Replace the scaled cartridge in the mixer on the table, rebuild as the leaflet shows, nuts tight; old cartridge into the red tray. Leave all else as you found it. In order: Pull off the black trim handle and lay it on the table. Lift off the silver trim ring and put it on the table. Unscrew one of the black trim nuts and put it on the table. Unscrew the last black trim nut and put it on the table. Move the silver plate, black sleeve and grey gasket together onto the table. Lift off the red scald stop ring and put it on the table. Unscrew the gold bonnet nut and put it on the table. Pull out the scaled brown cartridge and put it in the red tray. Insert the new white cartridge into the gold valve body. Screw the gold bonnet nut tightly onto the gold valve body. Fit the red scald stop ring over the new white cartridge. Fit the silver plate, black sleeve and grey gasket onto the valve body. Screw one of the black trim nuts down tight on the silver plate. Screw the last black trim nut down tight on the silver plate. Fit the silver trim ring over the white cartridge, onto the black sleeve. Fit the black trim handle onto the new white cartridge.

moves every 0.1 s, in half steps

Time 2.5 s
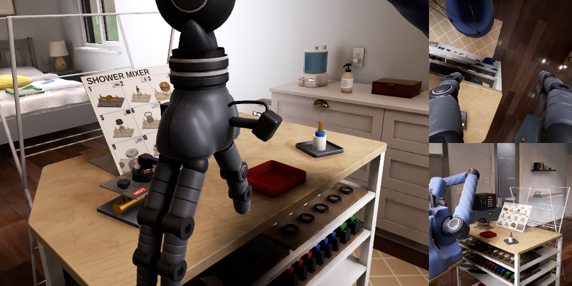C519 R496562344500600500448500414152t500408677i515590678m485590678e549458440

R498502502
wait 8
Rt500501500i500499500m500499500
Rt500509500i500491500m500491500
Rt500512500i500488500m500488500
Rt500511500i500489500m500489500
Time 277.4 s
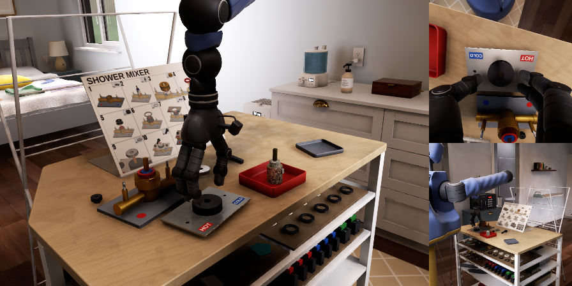C519 R493589432499600499442499418071t500452677i515546678m485546678e547463515

R498510500
R498514498
R496516498
R496514498500498500500
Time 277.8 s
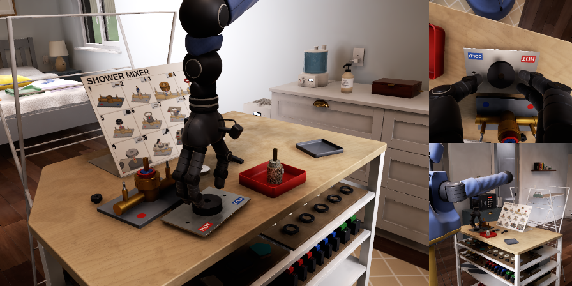C519 R493591432499600499442499418071t500452677i515546678m485546678e547464515

R498514498
R498514498
R496514498
R496514498
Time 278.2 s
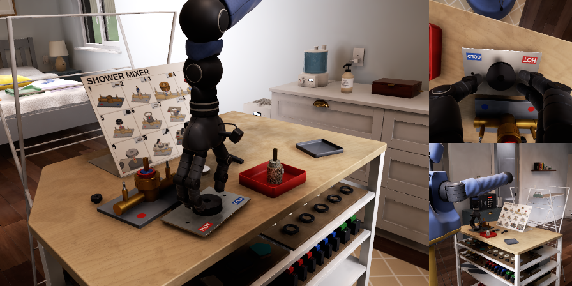C519 R494593431499600499443499418071t500452677i515546678m485546678e546466515

R496514500
R496514500
R496514500
R496514498
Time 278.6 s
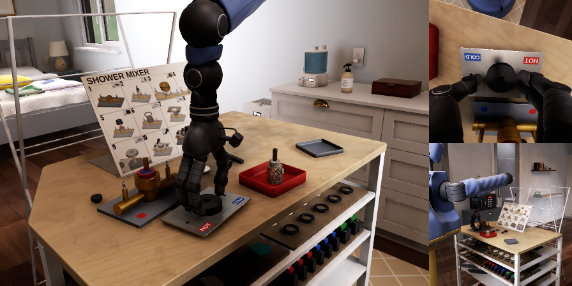C519 R493596431499600499443499418071t500452677i515546678m485546678e546467515

R496514498
R498514498
R498516500
R498516500
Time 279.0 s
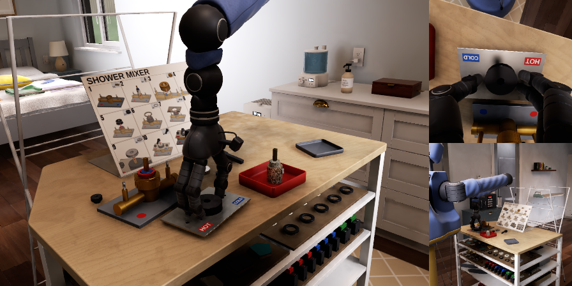C519 R493597431499600499443499418071t500452677i515546678m485546678e546469515

R498504500
hold
hold
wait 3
Rt500503500i500497500m500498500
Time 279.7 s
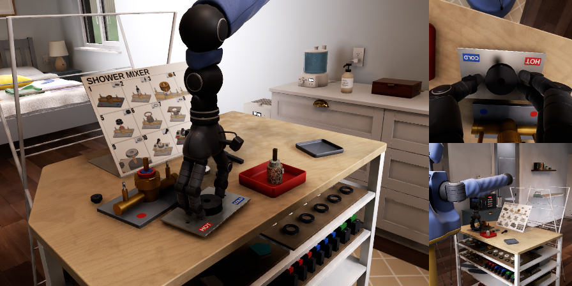C519 R494597431499600499443499418071t500453677i515546678m485546678e546469515

Rt500505500i500495500m500495500
hold
Rt500505500i500495500m500495500
Rt500505500i500495500m500495500
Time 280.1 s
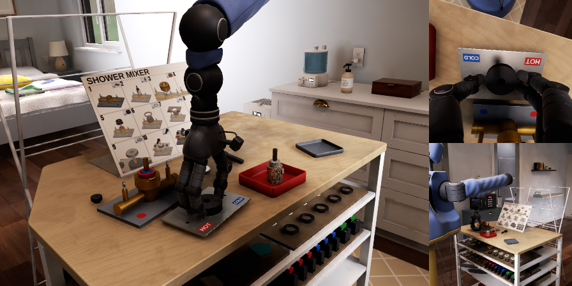C519 R494597431499600499443499418062t500457677i515542678m485542678e546469515

Rt500505500i500495500m500499500
Rt500502500i500499500m500499500
Rt500508498i500494499m500494499
Rt500515497i500489498m500488498
Rt500519495i500486497m500485497
Ri500486497
Rt500518496i500485497m500484497
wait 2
R496486500
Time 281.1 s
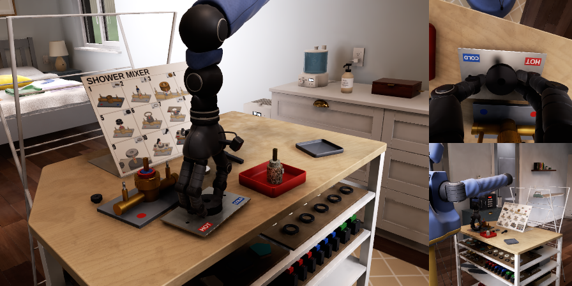C519 R494597431499600499443499418057t500460676i515540678m485540678e546469515

R494468500
R484450503
R472440509
R455430517e512434498
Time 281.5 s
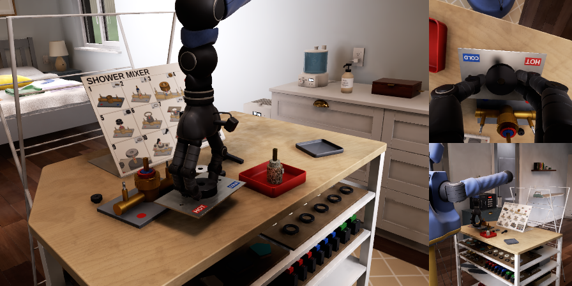C519 R490586433499600499443499418057t500460676i515539678m485540678e547463515

R445426522e510430492
R441422524e512434494
R441426524e510436490
R437440526500502498500e507432482
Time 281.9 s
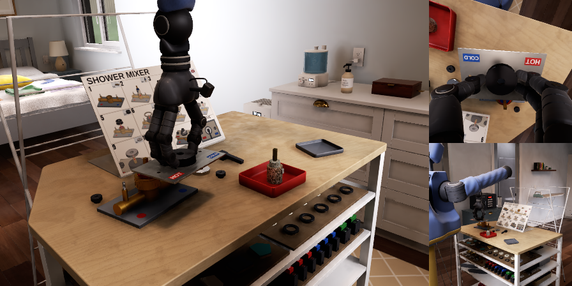C519 R478570438499600499443499418057t500460676i515539678m485540678e548453513

R429454528e503422470
R423474529e497438468
R423488529e495464476
R435500526e496482486
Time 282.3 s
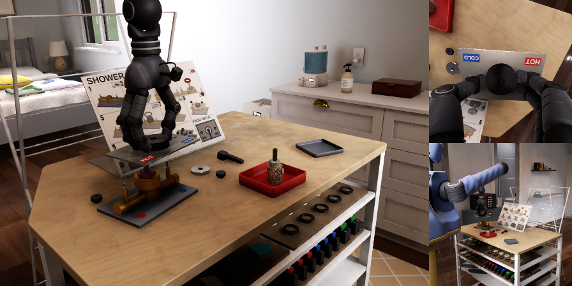C519 R463564445500600499442499418057t500460676i515539678m485540678e545445505

R451510522e500488494
R472528513e502498502
R486542506e504506508
R494544500e506508512
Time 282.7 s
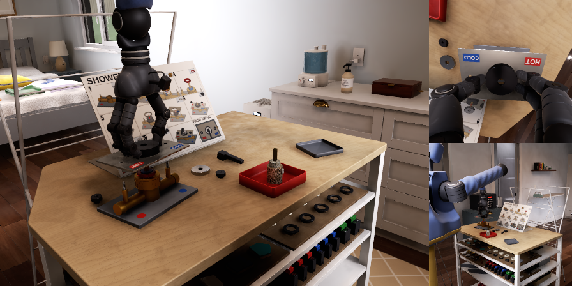C519 R459570447500600499442499418057t500460676i515539678m485540678e542448503

R496538498e508500512
R496522498
hold
R496502500
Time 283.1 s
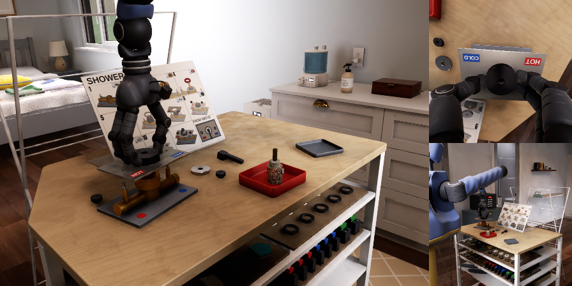C519 R459574447500600499442499418057t500460676i515539678m485540678e541451503

R496502500
hold
R496508498
R494512500
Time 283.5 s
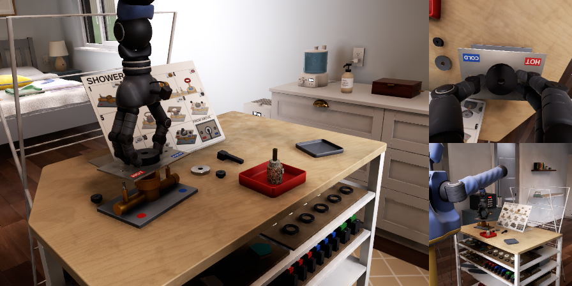C519 R459574447500600499442499418057t500460676i515539678m485540678e541451503

R494512500
R496512500
R496512500
R496512500
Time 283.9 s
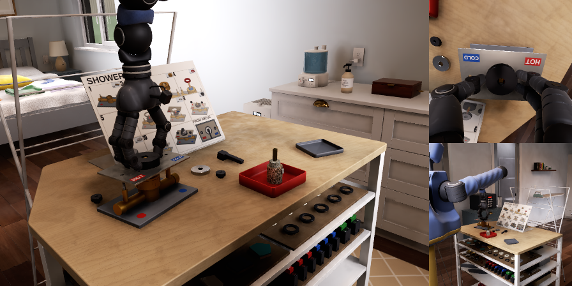C519 R458577447500600499442499418057t500460676i515539678m485540678e540453503

R496512498
R496514498
R496512500
R496512500
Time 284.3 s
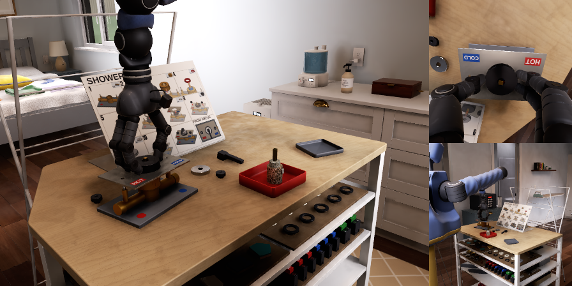C519 R458579447500600499442499418057t500460676i515539678m485540678e540454503

R496512500
R496514500
R496512500
R496514500500500500500
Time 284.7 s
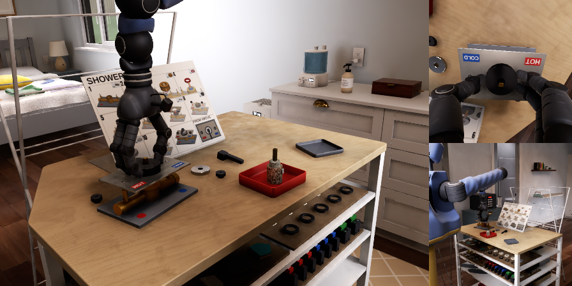C519 R458581447500600499442499418057t500460676i515539678m485540678e540456503

R496514500
R496514500
R496514500
R496512498
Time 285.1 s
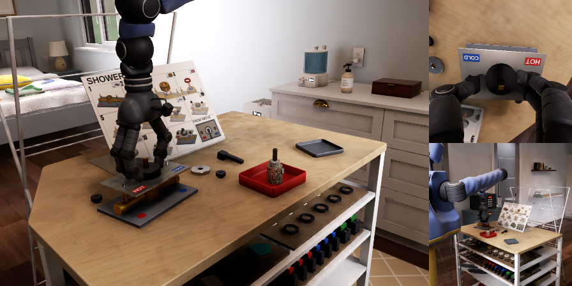C519 R458583447500600499443499418057t500460676i515539678m485540678e539457503

R496512500
R496512500
hold
R496502500
hold
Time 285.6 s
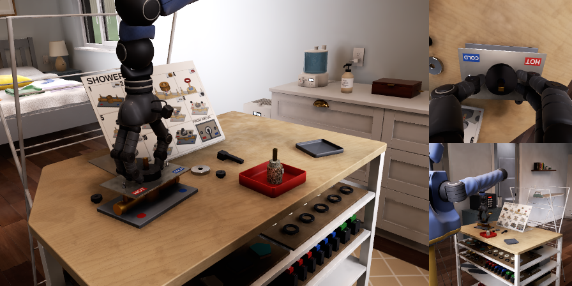C519 R458584447500600499443499418057t500460676i515539678m485540678e539458503

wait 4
R496504500t500510498i500492499m500492499
Rt500501500i500499500m500499500
Rt500499500i500501500m500501500
R496502500t500497500i500503500m500503500
R496492498t500497500i500503500m500504500
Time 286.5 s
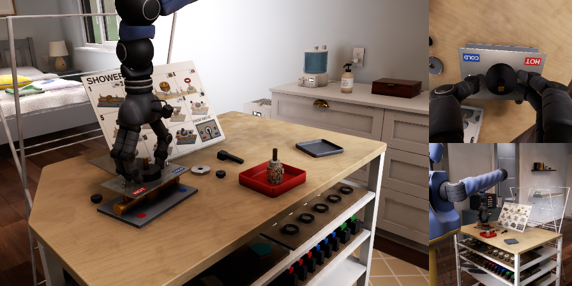C519 R458584447500600499442499418061t500458677i515541678m485542678e539458503

R496478498t500495500i500505500m500505500
R496462500
R496454500m500502500
R496462498i500501500
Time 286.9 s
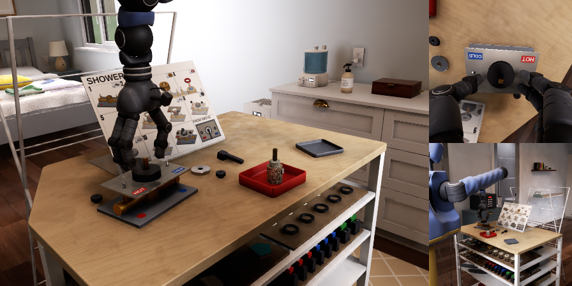C519 R458576447499600499442499418070t500453677i515546678m485546678e541454504

R496474500
R496490500
hold
hold
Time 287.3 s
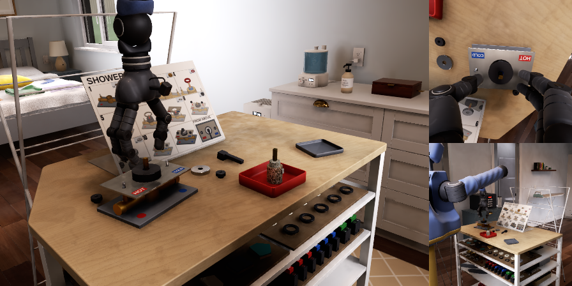C519 R458572447500600499442499418070t500453677i515546678m485546678e541451504

hold
R494494498500480500500t500504500i500496500m500496500e512464502
R488484496500460500500t500512500i500488500m500488500
R474484489500440500500t500512500i500488500m500488500
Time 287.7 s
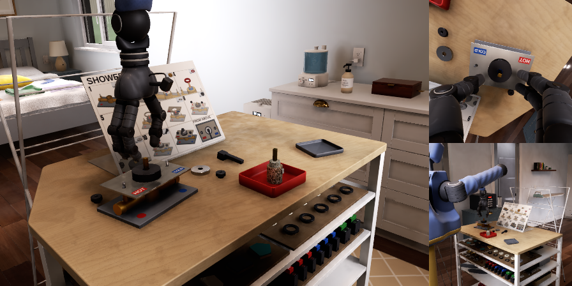C519 R457569447499600499459499409058t500459677i515540678m485540678e541448502

R459492481500426500500t500512500i500488500m500488500e491450460
R445500474500414498500t500512500i500488500m500488500e482448439
R437504470500404500500t500502500i500498500m500498500e478452431
R435508470500400500500t500508498i500494499m500494499e478458429
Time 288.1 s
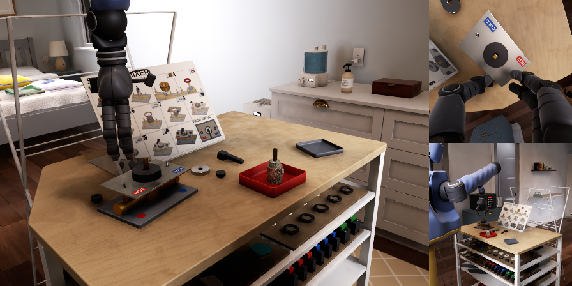C519 R446569441501600498524498403037t500470677i515529678m485530678e535443488

R439512472500402500500t500504500i500495500m500495500e480460427
R441516480500402500500t500507499i500494499m500494499e482462427
R442522488500402500500t500501501i500498500m500498500e486468432
R448528504500402502500t500503499i500497499m500497499e492468444
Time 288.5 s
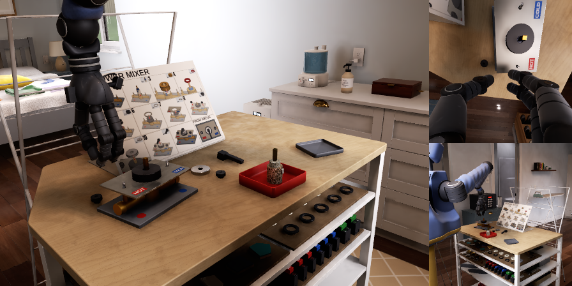C519 R434572437503600499582497443027t500475676i515525678m485525678e528441470

R455534519500400502500t500509497i500492498m500492498
R463536537500400500500t500503500i500498500m500498500
R469542543500402500500t500497501i500501501m500501501
R475546539500406502500
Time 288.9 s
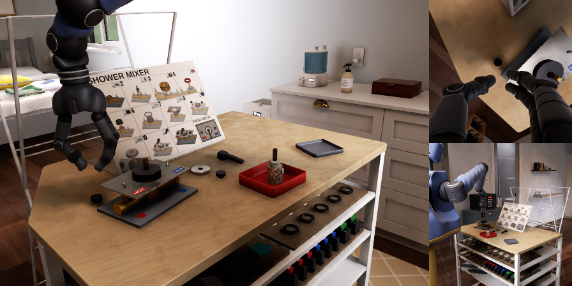C519 R428579444503600500599497513022t500477676i515522677m485522678e524443458

R481550529500410502500i500503501m500503501e502488498
R487554520500414500500e504500512
R492562510500414500500e501508516
R494554504500426502500e504496514
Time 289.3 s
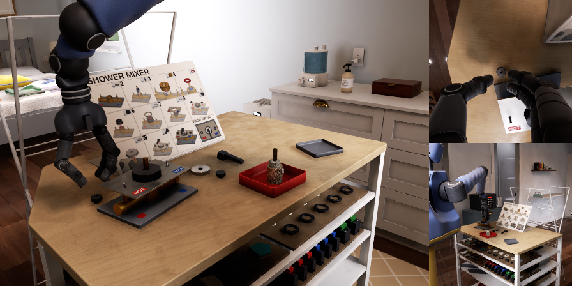C519 R426590447503600501572497569027t500475676i515524678m485524678e522451457

R496540502502446502500e506484512
R496524502502470500500e512472512
R496512500500490500500
hold
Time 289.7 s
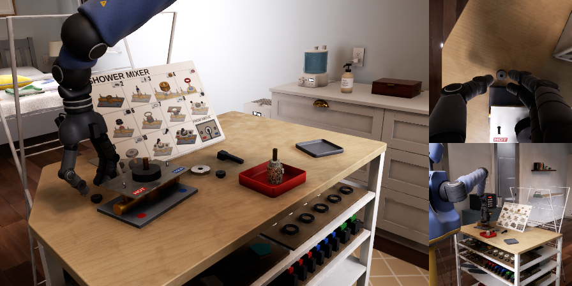C519 R426593447502600502557497582027t500475676i515524678m485524678e521455457

R496504502
hold
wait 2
R496510502
R496514502e509476518
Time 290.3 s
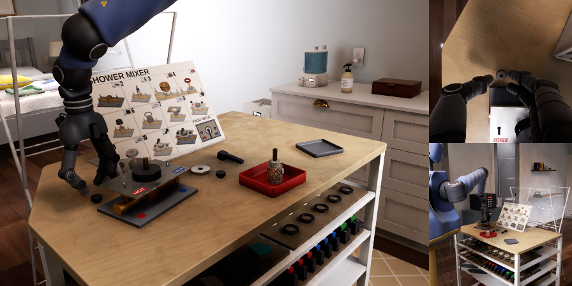C519 R426594447501600502558497582027t500475676i515524678m485524678e521455458

R494516502e507484520
R494516502e509480520
R496516500e509480520
R496516502e509482522
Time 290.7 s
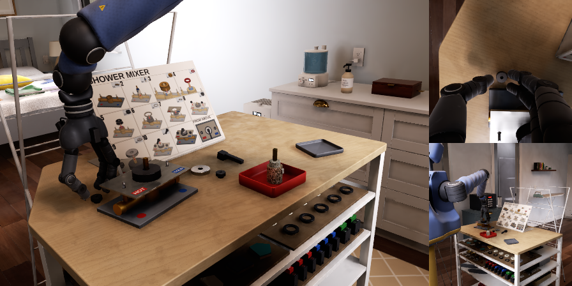C519 R426596447501600502558497582027t500475676i515524678m485524678e521459460

R496516502e509478520
R496516502e509480522
R496516502e507484520
R496516502e509480522
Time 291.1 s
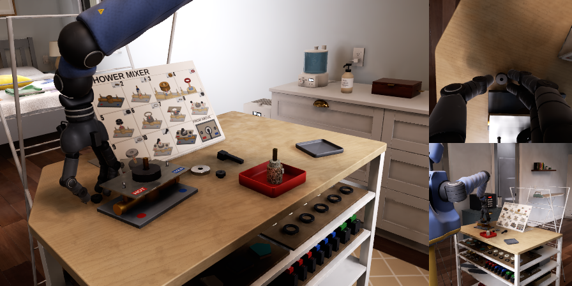C519 R426598447502600502558497582027t500475676i515524678m485524678e520462461

R496516500e509480522
R496516500e509480522
R496518500e507484520
R494516502e507484520
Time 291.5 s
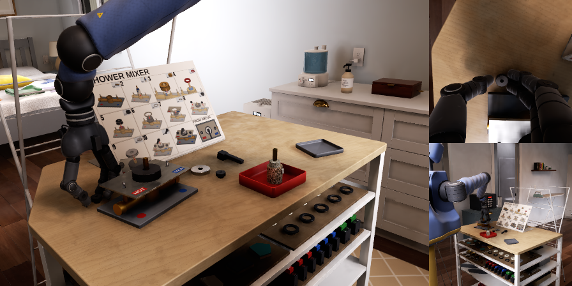C519 R426601447501600502557498582027t500475676i515524678m485524678e520466463

R494516502e509484524
R496504500e509462516
Rt500499501
R496504502
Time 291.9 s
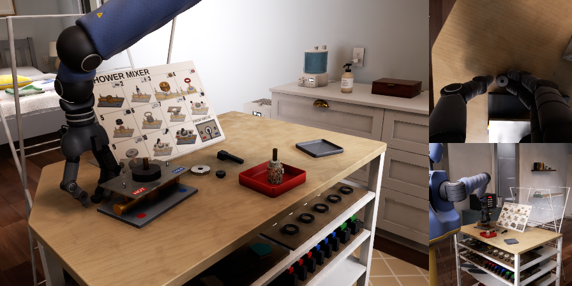C519 R426601447501600502558498582027t500475676i515524678m485524678e520466463

hold
R496504502
hold
Rt500503500i500497500m500497500
Rt500505500i500495500m500495500
Rt500505500m500495500
